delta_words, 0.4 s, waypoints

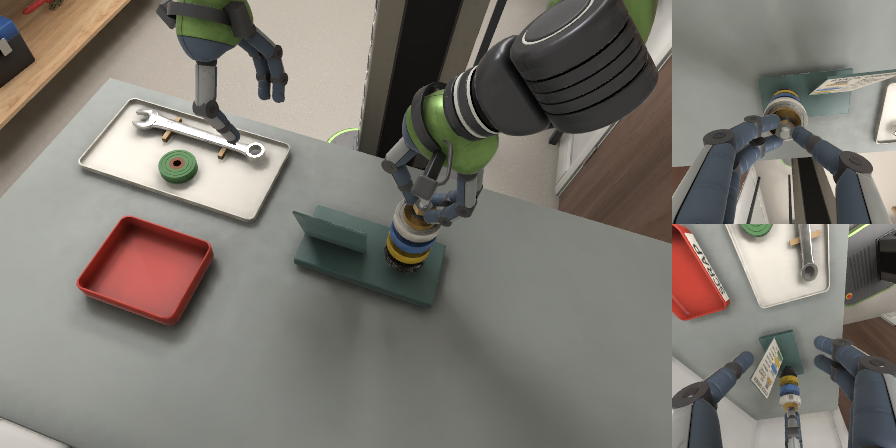R -82 413 418, 26 96 -14, 48 0 88, 66, tips 0 -42 145, 12 41 147, -12 41 147. L 126 431 303, 2 100 0, -86 2 51, 10, tips 0 17 144, 12 -13 146, -12 -8 144. Base. Camera 596, 5 85 53, 100 -5 0

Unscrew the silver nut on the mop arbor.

R left 1 near 1t500500500i500500500m500500500 L left 1 up 1 near 2 ccw 67 tipleft 1 close 10t500490496i500509497m500502499 B500500500
